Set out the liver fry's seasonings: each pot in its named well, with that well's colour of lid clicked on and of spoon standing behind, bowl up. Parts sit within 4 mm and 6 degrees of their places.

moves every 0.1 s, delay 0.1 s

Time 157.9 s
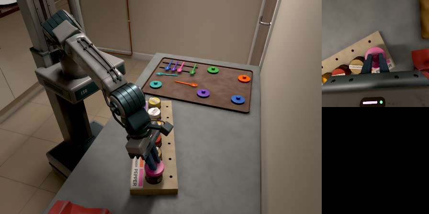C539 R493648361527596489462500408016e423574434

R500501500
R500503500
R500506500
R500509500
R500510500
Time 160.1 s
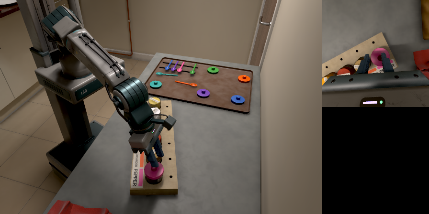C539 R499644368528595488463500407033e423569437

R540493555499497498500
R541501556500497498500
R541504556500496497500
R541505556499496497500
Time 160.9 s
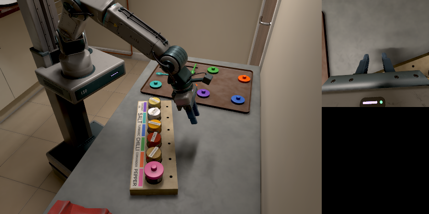C539 R532645413537592489473500404033e437557454

R541505556499495496500
R542506556499495496500
R541506555499495496500
R541506555500495496500
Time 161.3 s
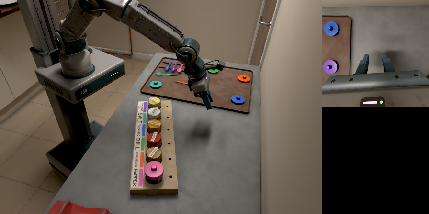C539 R549647435543590491480500402033e448557462

R541505555500495496500
R541506555499496496500
R541506555499496496500
R541506556499495496500
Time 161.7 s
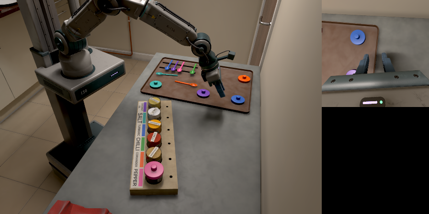C539 R564649455547588493485500401033e456560470

R541506555500495496500
R541505555500496496500
R541505555500496496500e528522528
R541506556500496496500e528526529
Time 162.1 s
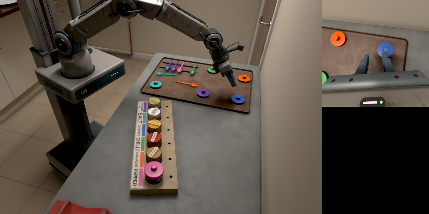C539 R583652480553585496493500400033e471568484

R541508555500497497500e527531531
R540509553499497497500
R537509550
R528509538500498498500
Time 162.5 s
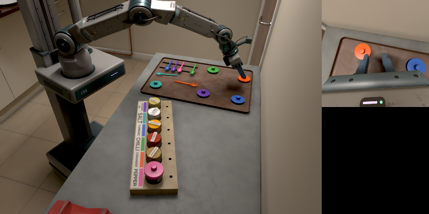C539 R600655502556583498497500400033e483582497

R518509524
R508506509
hold
R500500500
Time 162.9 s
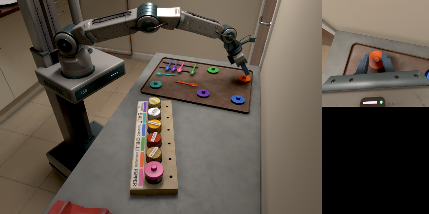C539 R604658508557582499498500400033e486590502

hold
R500501500
R500505499
R500511499
R500514498
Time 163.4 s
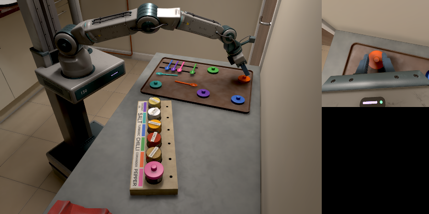C539 R605660508557582499498500400033e486591502

R500514500
R500510500
R500506500
R500502499
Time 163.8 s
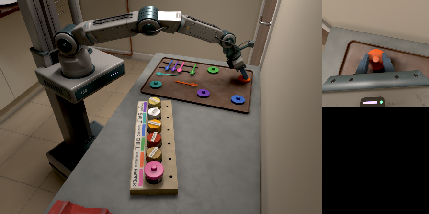C539 R605664508557582499498500400033e487593502

hold
R499500500500500500467
hold
hold
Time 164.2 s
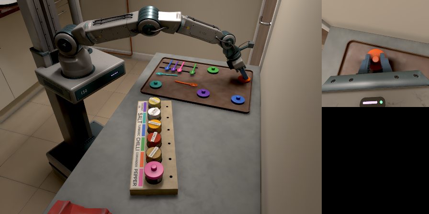C539 R604665508557582499498500400016e487593502

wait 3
R499490499
R497481495
R485472481
R472471466
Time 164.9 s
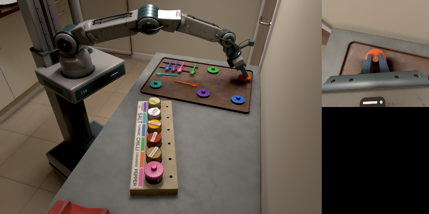C539 R604660507557582499498500400016e485587500

R461475454
R456484450
R455492448
R455494447
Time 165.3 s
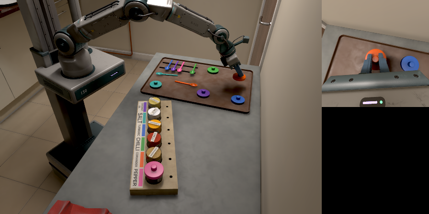C539 R588651489557582499498500400016e472568486

R455496447e464478459
R455496448500499501500e463483459
R455497447
R455497447
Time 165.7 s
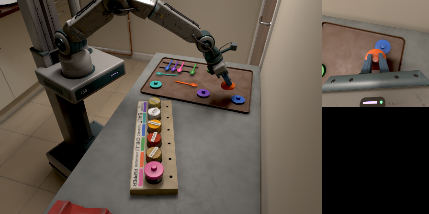C539 R569650467557582499498499400016e457560470

R455497447
R455496447501499500500
R455496447
R455497447
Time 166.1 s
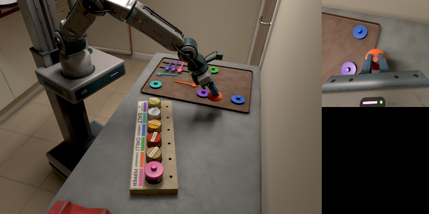C539 R551648446557582499499500400016e440557456

R456497448
R456497448
R455497447500499500500
R455497447
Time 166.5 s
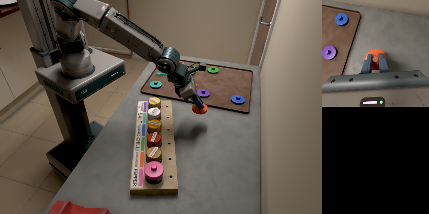C539 R533647424556583500499500400016e422559444

R455497447e457514476
R456497447e459516478
R456498447
R456498447
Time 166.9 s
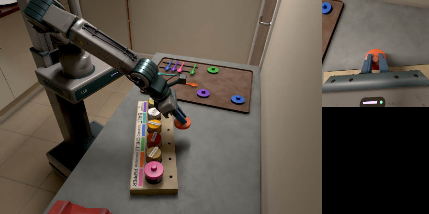C539 R514646403556583500500500400016e405565436

R457500449
R459502452500499500500
R469505464
R481506477
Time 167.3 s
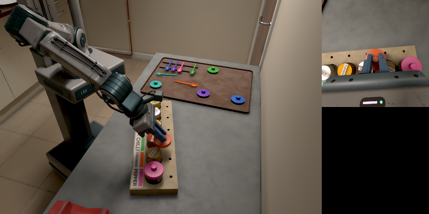C539 R496646382556583500501500400016e394572430

R492504490
hold
hold
hold
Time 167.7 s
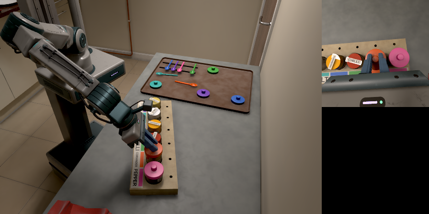C539 R493647378556583500501500400016e393574430

R501501500
R501503500
R501506500
R500508500
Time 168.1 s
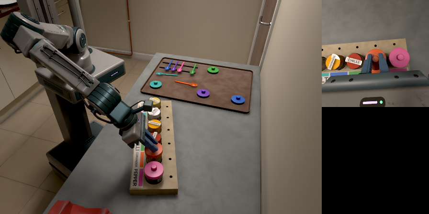C539 R493648378556583500501500400016e394574430

R500509500
R500509500
R500510500
R500512500
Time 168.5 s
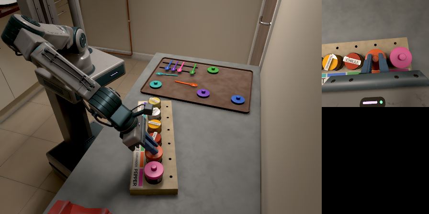C539 R493651378557582500501499400016e394576429

R500512500
hold
R501512500
hold
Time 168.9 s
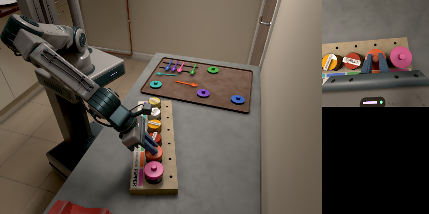C539 R493651379557582500501499400016e393576429

R501511500
R501506500
R500501500501500502514
R501500500
hold
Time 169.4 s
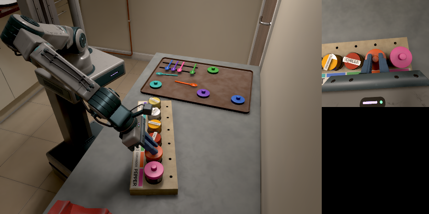C539 R493651378556583500501500400029e394575429

R500499500
R499497500
R500490500
R502482504
